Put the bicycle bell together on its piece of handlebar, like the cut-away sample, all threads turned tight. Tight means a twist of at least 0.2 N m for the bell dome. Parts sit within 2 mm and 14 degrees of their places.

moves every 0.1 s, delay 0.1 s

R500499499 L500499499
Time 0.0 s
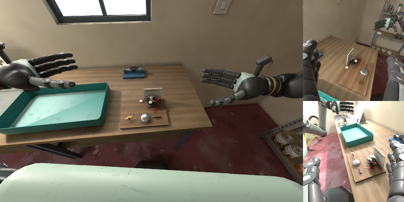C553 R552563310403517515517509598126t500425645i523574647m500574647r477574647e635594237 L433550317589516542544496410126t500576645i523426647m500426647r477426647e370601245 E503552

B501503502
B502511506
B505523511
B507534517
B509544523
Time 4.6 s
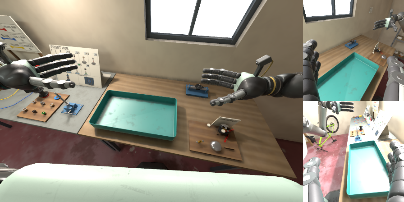C553 R552563310403517514516509598126t500425645i523574647m500574647r477574647e635594237 L432551316589516543544496410126t500576645i523426647m500426647r477426647e370601244 E502552

E422491
E395488
E380487
E382487
E401489
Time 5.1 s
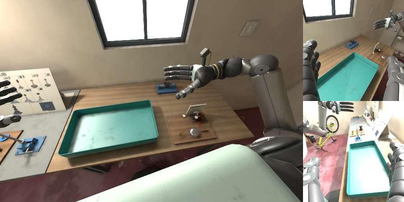C550 R508564324407517468469509595126t500425645i523574647m500574647r477574647e615595298 L399552275559516579580495441126t500576645i523426647m500426647r477426647e377602182 E475549

E434492
hold
hold
L501499500
hold
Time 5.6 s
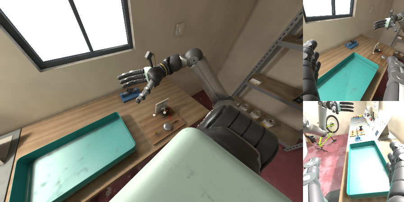C548 R479565322420517442443509582126t500425645i523574647m500574647r477574647e590596328 L389553243534516593594495466126t500576645i523426647m500426647r477426647e395603148 E458547

hold
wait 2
Rt500509504i500495502m500495502r500495502
Rt500536510i500477508m500477508r500477508
Rt500569508i500454510m500454510r500454510
Rt500594491i500441506m500441506r500441506
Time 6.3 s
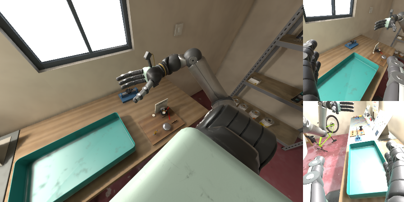C548 R479565322420517442443509582088t500450654i523556653m500556653r477556653e590596328 L389553243534516593594495467126t500576645i523426647m500426647r477426647e395603148 E458547

Rt500588477i500458503m500458503r500458503
Rt500561476
hold
Rt500517490i500495498m500485497r500495498
Rt500505495i500492489m500478489r500492489
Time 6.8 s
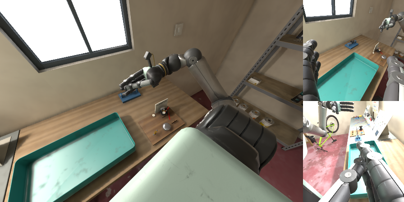C548 R479565322420517442443509582000t500520643i523513656m500531658r477513656e589596328 L389553243534516593594495467126t500576645i523426647m500426647r477426647e395603148 E458547

Rt500490500i500493472m500476471r500493472
Rt500482501i500500461m500482459r500500461
Rt500477502i500506466m500485461r500506466
Rt500477502m500480467
Rt500488500i500505493m500494485r500505493
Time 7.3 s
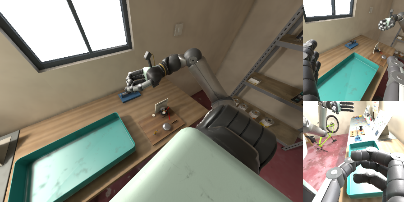C548 R479565322420517442443509582000t500504644i523508613m500514617r477508613e590596328 L389553243534516593594495467126t500576645i523426647m500426647r477426647e395603148 E458547

Rt500495499i500504497r500504497
Rt500498500i500502496m500501496r500502496
R501498505500501499500t500500501m500499496
R502496513500501497500m500499496
R505498521500502495500t500500501m500499498
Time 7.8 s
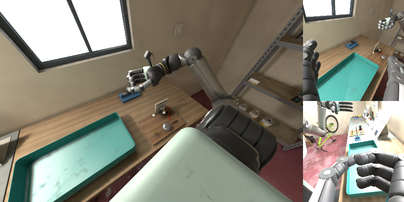C548 R479564325420519443444510582000t500499644i523511608m500513610r477511608e590593329 L389553243534516593594495467126t500576645i523426647m500426647r477426647e395603148 E458547

R509503528501504493500t500500501
R516511530501505490500m500499499
R522519529501507488500t500501501m500499499e520472497
R527527525501508487500m500499499e523475491
R529532520501510486500e522482487
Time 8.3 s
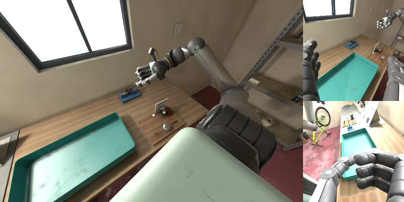C548 R488573341419535452456519588000t500499645i523511608m500512609r477511608e599580329 L390553243534516593594495466126t500576645i523426647m500426647r477426647e395603148 E458547

R530534516501511485500e520489484
R531536512501512484500e519494481
R531536508502514485500e518499479
R531537506502515486500e519501475
R532537504502516486500e520501471
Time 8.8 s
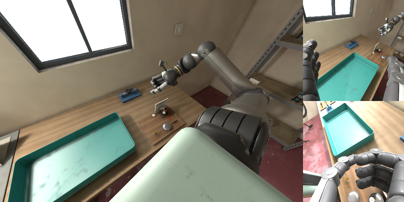C548 R505594348423557473486526595000t500500645i523511608m500511608r477511608e609578317 L389552243534516593594496466126t500576645i523426647m500426647r477426647e395603148 E458547

R531536502502516487500e519501469
R532536500503516489500e519502464
R533536499503516490500e516509461
R534535497503516491500e511516460
R534536496503516493500e508519456
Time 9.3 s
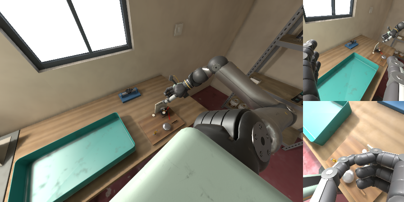C548 R523614349431572499521522595000t500500645i523511608m500511608r477511608e618582297 L389552243534516593594495466126t500576645i523426647m500426647r477426647e395603148 E458547

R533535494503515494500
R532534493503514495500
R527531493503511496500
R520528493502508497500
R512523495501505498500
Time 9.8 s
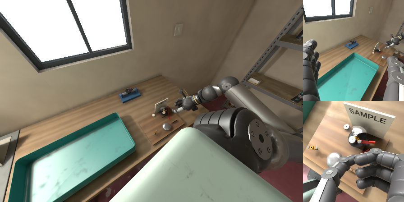C548 R539633347439577518544515589000t500500645i523511608m500511608r477511608e619591273 L389552243534516593594496466126t500576645i523426647m500426647r477426647e395603149 E458547

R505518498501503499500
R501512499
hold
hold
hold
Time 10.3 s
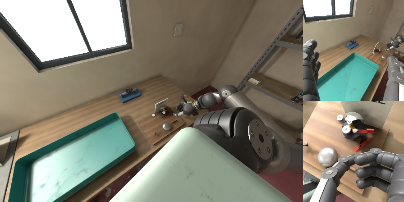C548 R540638346440578520547513588000t500500645i523511608m500511608r477511608e618593269 L389552243534516593594496467126t500576645i523426647m500426647r477426647e395603148 E458547

hold
hold
R501499500
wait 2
R496505505504500503500
R492512511507500506500
R490516515508501506500
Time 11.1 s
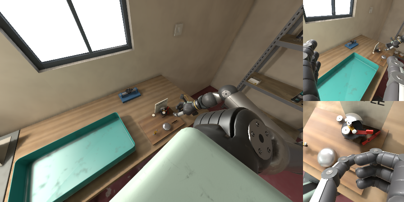C548 R539640348438575523546511588000t500500645i523511608m500511608r477511608e616597267 L389552243534516593594496467126t500576645i523426647m500426647r477426647e395603148 E458547

R489516516508501505500
R491514515506500504500
R492512512
R495509508
R497505505
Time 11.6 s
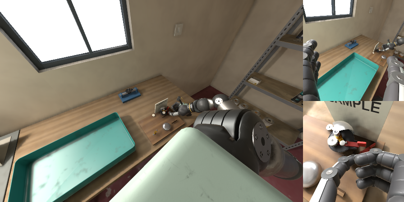C548 R533648356433568530546506589000t500500645i523511608m500511608r477511608e612604268 L389552243534516593594496467126t500576645i523426647m500426647r477426647e395603148 E458547

R499502502
hold
hold
hold
R500502501
R499504501
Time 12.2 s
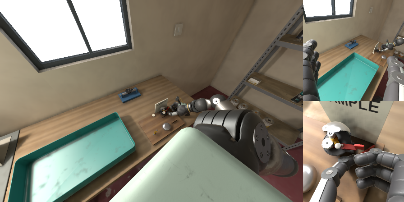C548 R533649357433568530546506589000t500500645i523511608m500511608r477511608e611604269 L389552243534516593594496467126t500576645i523426647m500426647r477426647e395603148 E458547

R500504501
R501499499
R501499499
hold
hold
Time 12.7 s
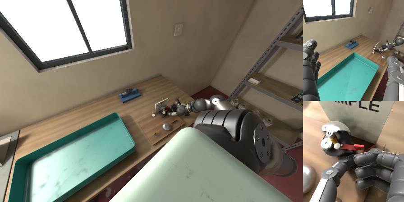C548 R532649358433568530546506589000t500500645i523511608m500511608r477511608e611605269 L389552243534516593594495467126t500576645i523426647m500426647r477426647e395603148 E458547

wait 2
R503500500
R505500499501499500500
R508500497501498500500
R511500495500497500500
R513500494500496500500
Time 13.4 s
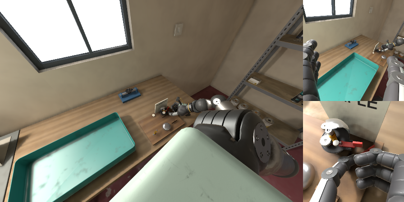C548 R535650357433568529544505590000t500500645i523511608m500511608r477511608e612603268 L389552243534516593594496466126t500576645i523426647m500426647r477426647e395603148 E458547

R515500493500496500500
R516500491500495500500
R515500489500495500500
R514500489499495500500
R513500489499495500500
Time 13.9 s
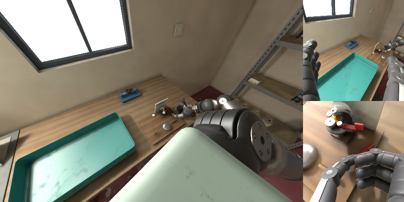C548 R543650352430568523536505593000t500500645i523511608m500511608r477511608e615599265 L389552243534516593594496466126t500576645i523426647m500426647r477426647e395603148 E458547

R510500489500496500500
R508500491500497500500
R506500493500498500500
R504499495500498500500
R502496497
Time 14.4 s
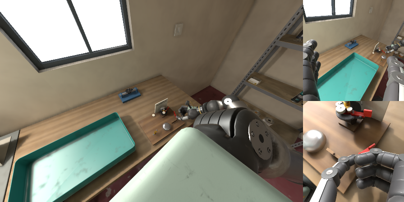C548 R547650348429568519530505595000t500500645i523511608m500511608r477511608e616597263 L389552243534516593594496466126t500576645i523426647m500426647r477426647e395603149 E458547

R501491500
R502482499
R504476498
R504476498
R503480499
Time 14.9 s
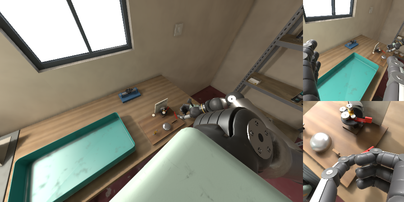C548 R549641347429568518530505595000t500500645i523511608m500511608r477511608e618594262 L389552243534516593594496467126t500576645i523426647m500426647r477426647e395603149 E458547

R502488499
hold
hold
hold
R500498500 L500497499
R500492500e501491499 L500491499e500492500
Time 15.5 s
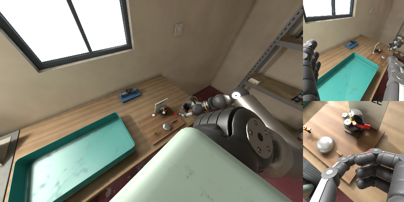C548 R549637346429568518530505595000t500500645i523511608m500511608r477511608e618593262 L389552243534516593594495467126t500576645i523426647m500426647r477426647e395603148 E458547

R501483499e501482499 L501484500e501484500
R501477499e500478499 L501477500e499478500
R500475500e500478500 L501475499e498476500
R500476500e500478500 L500476499e498477500
R500478500e500479500 L500478499e499479500
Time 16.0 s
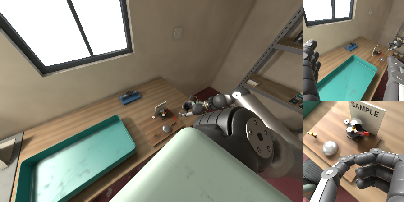C548 R549636347429568518530505595000t500500645i523511608m500511608r477511608e618591263 L389551243534516593594496467126t500576645i523426647m500426647r477426647e394601149 E458547

R500479500e500479500 L501478500e499480500
R501481499e500480499 L501481500e502481500
R501487499e499483499 L500488499e504486500
Re499492499 L500495499e503494500
hold
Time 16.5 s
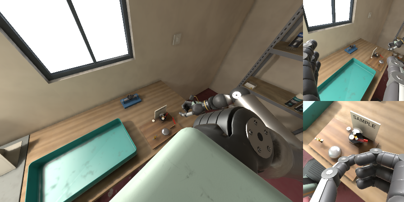C548 R549637346429568518529505595000t500500645i523511608m500511608r477511608e618592262 L389553243534516593594496466126t500576645i523426647m500426647r477426647e395603149 E458547

hold
hold
hold
Rt500499500i500501502m500500501r500501502
Rt500485505i500510518m500505515r500510518
Rt500462508i500539535m500525534r500539535
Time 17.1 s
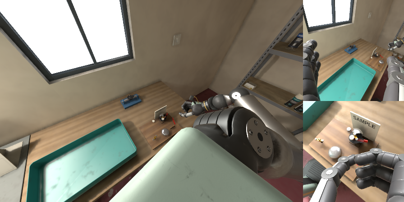C548 R549637346429568518530505595000t500498646i523512613m500512612r477512613e618592262 L389552243534516593594496467126t500576645i523426647m500426647r477426647e395603149 E458547

Rt500442504i500573528m500550536r500573528
Rt500441498i500573510m500553523r500573510
Rt500455494i500555489m500537507r500555489
Rt500472493i500527486r500527486
Rt500484495i500513490m500509499r500513490
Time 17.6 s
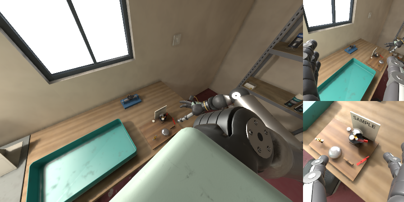C548 R549637346429568518530505595119t500432648i523596634m500569647r477596634e618592262 L389552243534516593594496467126t500576645i523426647m500426647r477426647e395603149 E458547

hold
R500499500t500496498
R500496501i500504496r500504496
R499495502t500500499i500504496m500499500r500504496
R498497504500501500500i500504496r500504496
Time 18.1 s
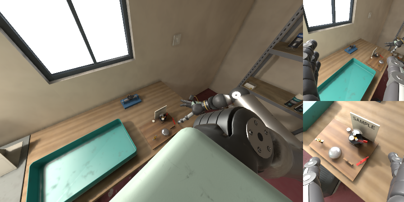C548 R549636347429568518530505595126t500425645i523599632m500574647r477599632e618592263 L389552243534516593594496467126t500576645i523426647m500426647r477426647e395603149 E458547

R497499505500502499500t500502500i500503497m500497500r500503497
R498502505500504498500t500504502i500503497m500494502r500503497
R498504504500506497500t500501500m500501500
R498506503499507496500t500503500m500498500
R498506503499508496500t500506499i500504496m500496499r500504496
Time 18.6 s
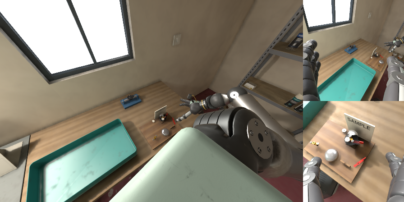C548 R548638350434571523538505592126t500428646i523598633m500571648r477598633e618594264 L389552243534516593594496467126t500576645i523426647m500426647r477426647e395603149 E458547

R498506503500509495500t500503499m500492499
R498507503500510495500t500505499m500491499
R498507503500510496500t500506500m500496500
R498507502500511496500t500509500m500496500
R498507502500511495500t500509500m500496500
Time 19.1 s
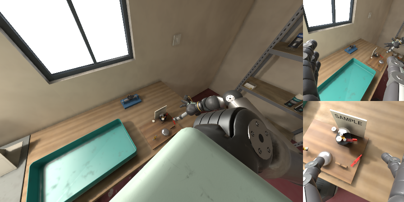C548 R547642352445576534555502584107t500436645i523598633m500561647r477598633e616597261 L389552243534516593594496467126t500576645i523426647m500426647r477426647e395603148 E458547

R498507502501511496500t500508500m500493500
R498507502501511497500t500507500m500491500e490516493
R498506502501511497500t500507500m500490500e485521494
R498507502501511497500t500507500m500489500e487517495
R499507502501511497500t500507500m500489500
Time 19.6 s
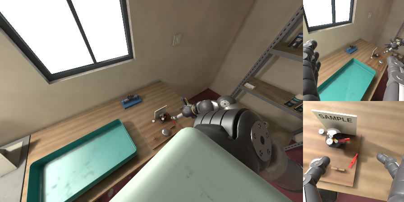C548 R546646354459579546571496570085t500446645i523598633m500549647r477598633e610605258 L389553243534516593594496467126t500576645i523426647m500426647r477426647e395603149 E458547

R498507501501511498500t500507500m500489500
R498507502502511499500t500507500m500490500
R498507502502512499500t500508500m500495500
R498507502502512499500t500508500m500495500
R498508502502511500500t500508500m500495500
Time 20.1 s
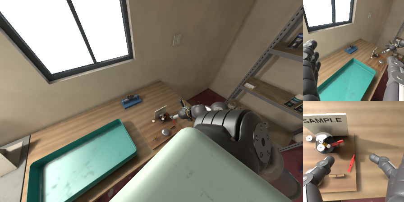C548 R545650355472578555585493552064t500456645i523598633m500537647r477598633e604611254 L389553243534516593594496467126t500576645i523426647m500426647r477426647e395603149 E458547

R498509502502511500500t500508500m500493500
R498508503502511500500t500510500m500491500
R498508503502511501500t500511500m500489500
R498509503502511502500t500512500m500494500
R498509502502511502500t500511500m500494500
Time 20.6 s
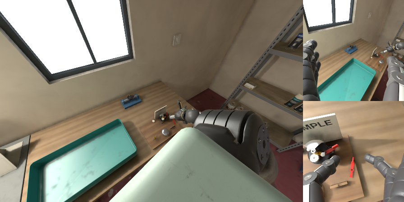C548 R544655357484576563594493533039t500468646i523598633m500526647r477598633e591620246 L389553243534516593594496467126t500576645i523426647m500426647r477426647e395603149 E458547

R498509502503510501500t500506500
R499509502503509501500t500505498i500504496m500493498r500504496
R500508501502508502500t500502500i500506494m500499500r500506494
R500508501502506502500t500502500i500504496r500504496
R500509501502504501500
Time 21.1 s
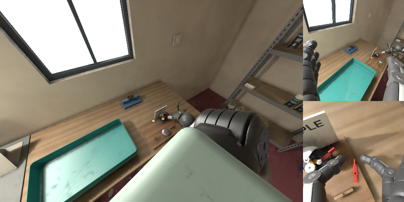C548 R543660358492573567598495518028t500476645i523599633m500521646r477599633e575626235 L389553243534516593594495467126t500576645i523426647m500426647r477426647e395603149 E458547

R501508501501503500500m500501500
R502506501
R501505500
Ri500507494r500504496 L502499500
hold
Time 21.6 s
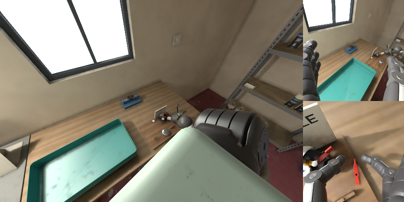C548 R543664359494573568599495515028t500476645i523598633m500522647r477598633e571626232 L389553243534516593594495467126t500576645i523426647m500426647r477426647e395603149 E458547

R501500500i500504496
hold
Rr500504496
Ri500503497
R502500500i500504496
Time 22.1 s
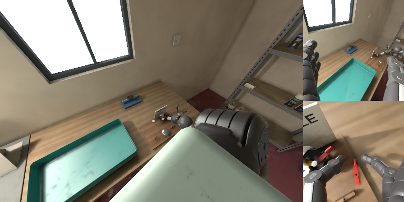C548 R543664359494573568599495515028t500476645i523599633m500522647r477597634e571626232 L389553243534516593594495467126t500576645i523426647m500426647r477426647e395603149 E458547

Ri500504496
Ri500504496
Ri500504496r500504497
Ri500504496
Rt500501500m500499500r500505495
R502504500t500503500m500496500
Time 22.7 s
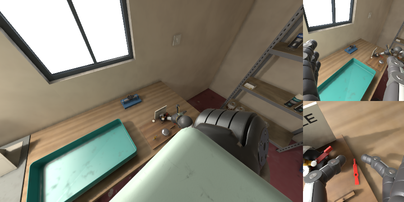C548 R543664359494573568599495515028t500477645i523599633m500522647r477599632e571626232 L389553243534516593594495467126t500576645i523426647m500426647r477426647e395603149 E458547

R503510500t500504499i500503497m500495499r500503497
R503513500t500501500i500504496m500499500
R502512500t500503500m500498500
R501509499
R501506500t500504499i500504497m500494499r500503497
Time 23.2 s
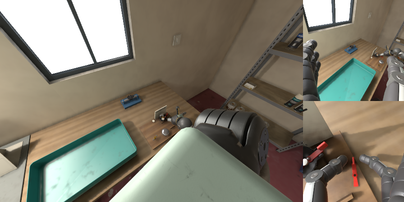C548 R544669358494573568599495515021t500480645i523598633m500518646r477599633e570626231 L389553243534516593594495467126t500576645i523426647m500426647r477426647e395603149 E458547

R501503500t500502500i500505496m500499500r500504496
R501501500m500499500
Rt500506499i500501499m500493498r500503497
Rt500509497i500496503m500488496r500499501
Rt500512495i500493506m500483493r500496503
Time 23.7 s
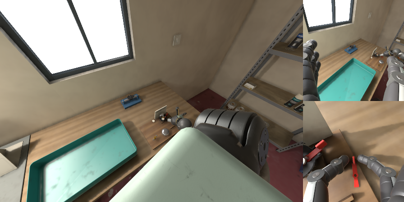C548 R544670359494573568599495515008t500485644i523600632m500511645r477597634e569626231 L389553243534516593594495467126t500576645i523426647m500426647r477426647e395603149 E458547

Rt500511496i500492506m500486494r500495504
Ri500494504m500490496r500494504
Rt500507498i500496503m500493497r500494504
Ri500494504m500492497
Rt500507497i500494504m500490496r500495503
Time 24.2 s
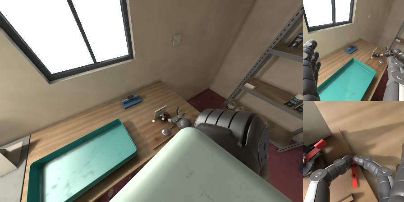C548 R544670359494573568599494515000t500489643i523590639m500507643r477589639e569626231 L389553243534516593594495467126t500576645i523426647m500426647r477426647e395603149 E458547

Rt500508497i500497502r500495503
Ri500499501m500489495r500495503
Rm500488495r500496502
Rt500509497i500501499
Rr500498501
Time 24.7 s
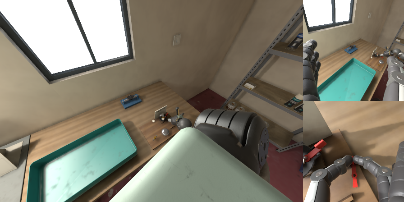C548 R544670359494573568599494515000t500489643i523587642m500506644r477583643e569626231 L389553243534516593594495467126t500576645i523426647m500426647r477426647e395603149 E458547

Rm500487494r500497501
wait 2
Rt500506497i500504498m500491496
Rt500502499i500501499m500498499r500501500
Rt500499500m500501500
Ri500499501
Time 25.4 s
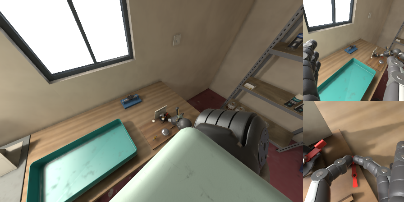C548 R544670359494573568599494515000t500489644i523584643m500507644r477581644e569626231 L389553243534516593594495467126t500576645i523426647m500426647r477426647e395603149 E458547

Rt500499500i500497502
Rt500499500m500501500
Rt500497500i500503498m500502500r500504498
Rt500497500m500503500
R501499500t500497500
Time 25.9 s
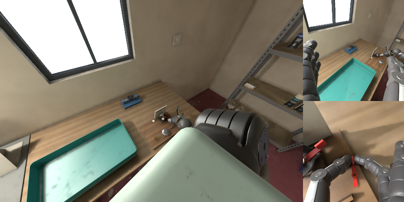C548 R544670359494573568599494515004t500487644i523583643m500509644r477583643e569626231 L389553243534516593594495467126t500576645i523426647m500426647r477426647e395603149 E458547

R501494500t500497500i500502499
R501489500t500497500i500506496m500503501r500507496
R501485500t500493501i500510493m500508502r500510493
R501486500t500492501i500510492m500510502r500510493
R501491500i500507494
